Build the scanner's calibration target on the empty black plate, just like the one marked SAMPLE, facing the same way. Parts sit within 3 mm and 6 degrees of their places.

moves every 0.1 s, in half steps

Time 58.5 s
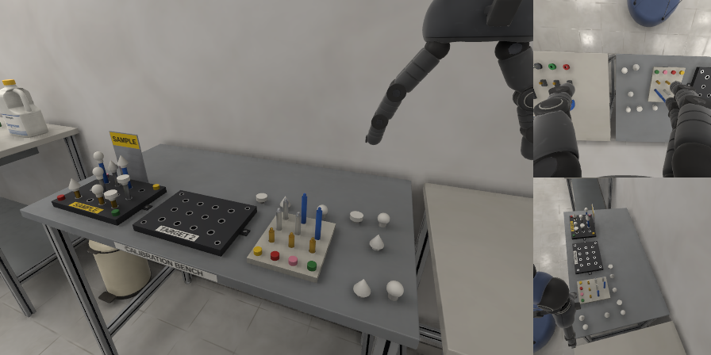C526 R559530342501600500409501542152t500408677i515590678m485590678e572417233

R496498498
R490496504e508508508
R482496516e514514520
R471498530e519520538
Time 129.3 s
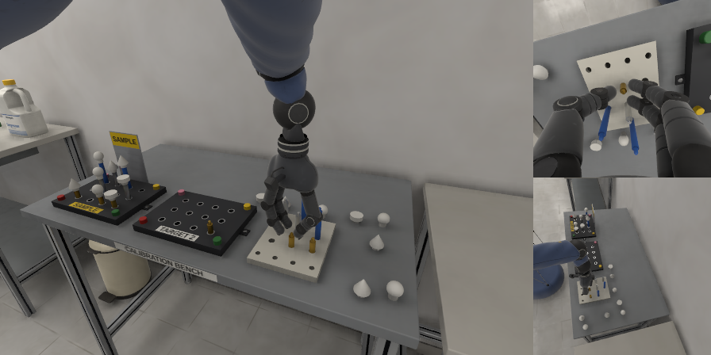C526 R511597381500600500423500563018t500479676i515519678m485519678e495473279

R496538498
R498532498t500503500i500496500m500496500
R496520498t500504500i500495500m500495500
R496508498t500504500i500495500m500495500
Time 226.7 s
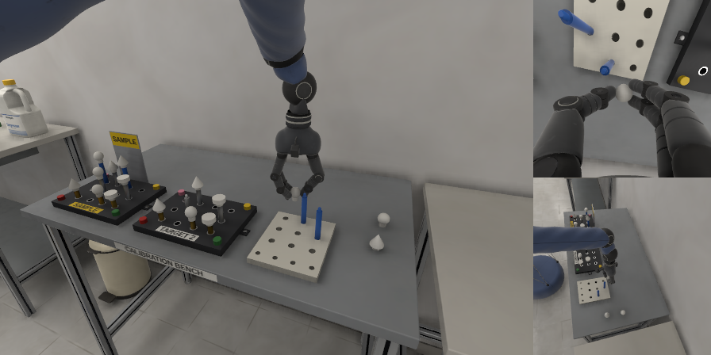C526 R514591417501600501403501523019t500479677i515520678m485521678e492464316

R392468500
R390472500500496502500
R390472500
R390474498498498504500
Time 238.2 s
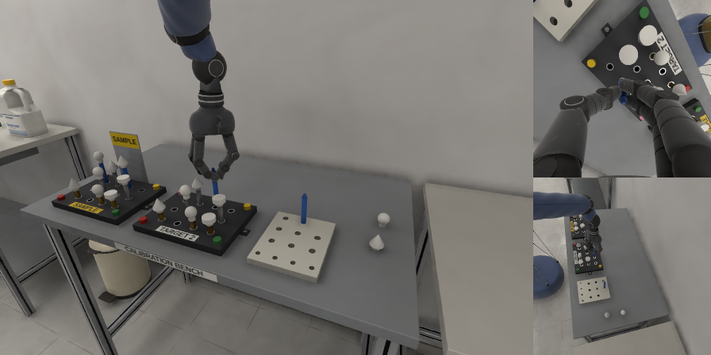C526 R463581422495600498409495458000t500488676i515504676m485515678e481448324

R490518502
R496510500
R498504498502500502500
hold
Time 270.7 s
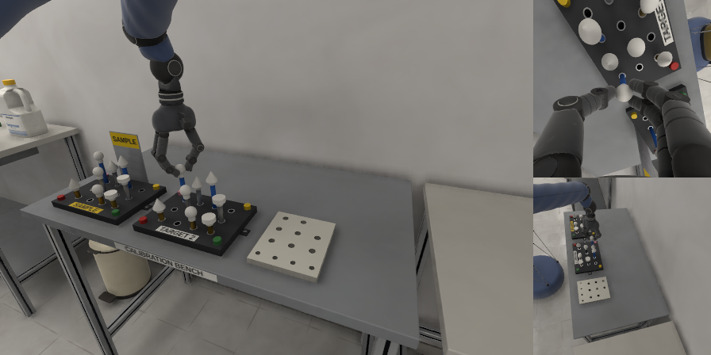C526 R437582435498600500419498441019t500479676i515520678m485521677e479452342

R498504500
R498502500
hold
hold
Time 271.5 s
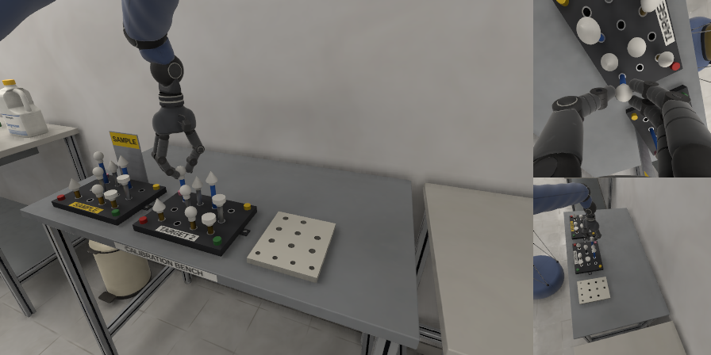C526 R437583435498600500419498441021t500478676i515521678m485522678e479452342

Rt500497500i500503500m500503500
Rt500496500i500504500m500504500
Rt500495500i500505500m500504500
Rm500502500
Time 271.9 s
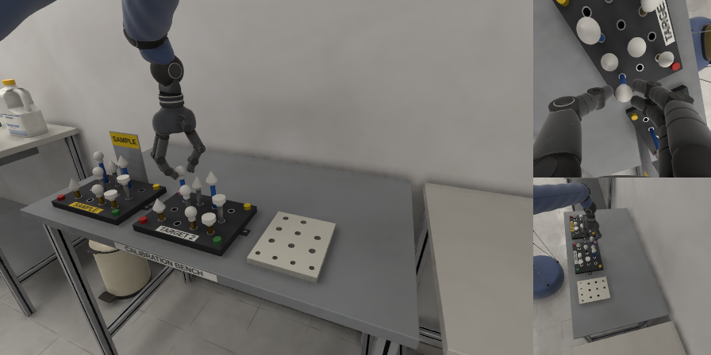C526 R437583435498600500419498441031t500473676i515525678m485526678e479452342

R498496498
R498482498
R496464500t500496500i500504500m500504500e498494490
R496440500500500498500t500488500i500512500m500512500e492482484
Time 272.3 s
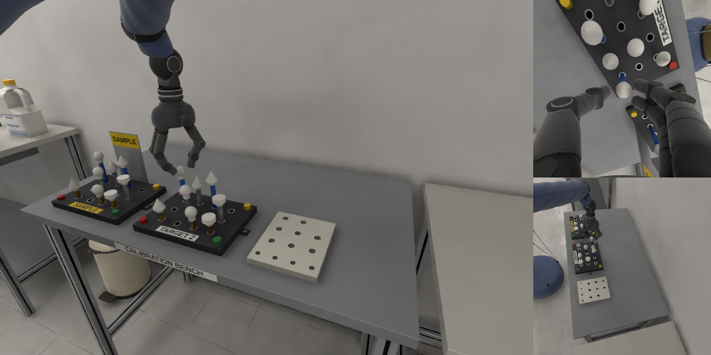C526 R437578435498600500419498442037t500470677i515529678m485529678e479451340

R498420498t500487500i500513500m500513500e486470478
R500406488e485462464
R500404474498500498500e485462452
R505414454e493470440
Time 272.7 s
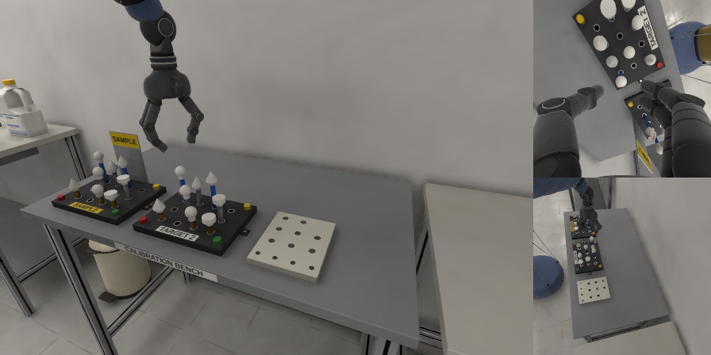C526 R438560432499600501419499442059t500458677i515540678m485540678e476443332

R509428442498500498500e501480434
R509448446
R505466458
R502478472498500498500
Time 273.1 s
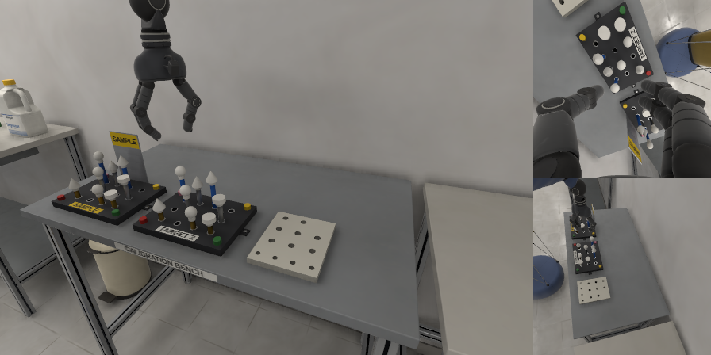C526 R440548420500600501419500442060t500458677i515540678m485540678e476439318

R500484482
R498488488
R498492492
hold
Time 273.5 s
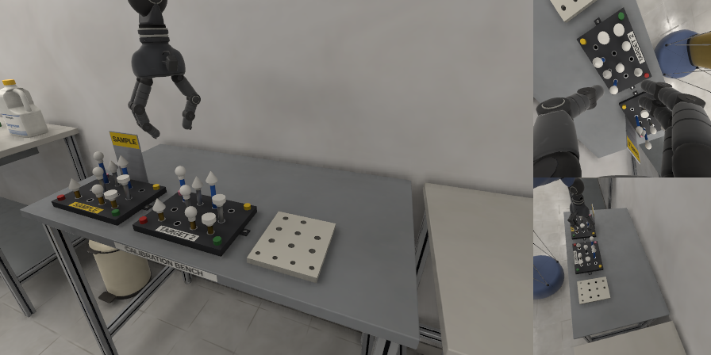C526 R440546418500600500419500442060t500458677i515540678m485540678e476439315

hold
hold
hold
hold
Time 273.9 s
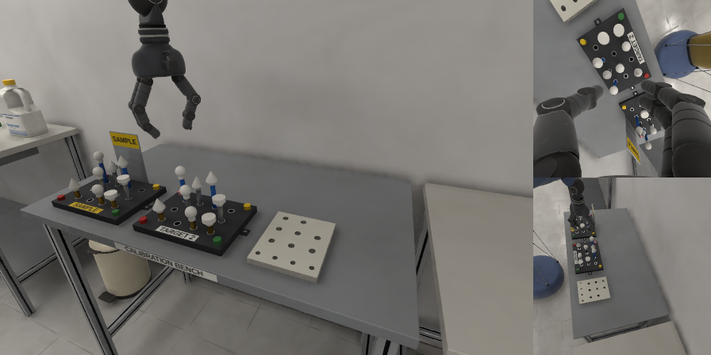C526 R440546418500600500419500442060t500458677i515540678m485540678e475438315

R496496498
hold
R496496500
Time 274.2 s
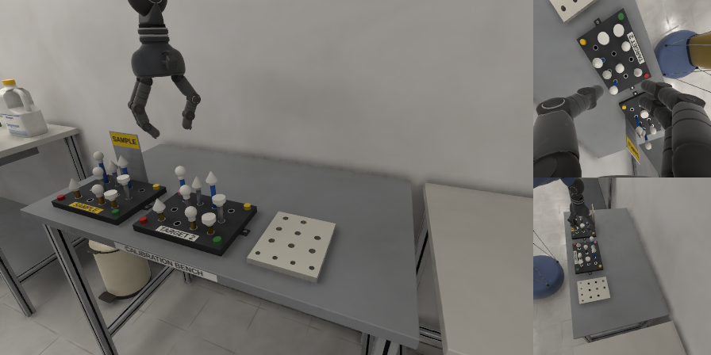C526 R440546418500600500419500442060t500458677i515540678m485540678e475438315

hold
hold
hold
hold
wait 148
done
